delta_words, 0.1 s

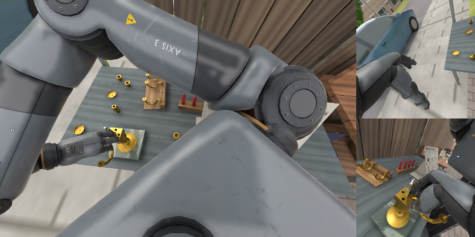R -248 416 119, 10 93 34, 96 -18 20, 17, tips 16 30 123, 25 64 125, 6 64 125, -13 40 62. L -573 181 -143, 0 100 0, 63 0 -78, 96, tips 17 13 122, 29 -106 123, 6 -107 125, -18 -107 121. Base. Head -39 64. Camera 591, 0 90 44, 100 0 0

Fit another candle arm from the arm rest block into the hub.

R up 2 open 1t500500500i500500500m500501500r500500504 L right 0 B500500500
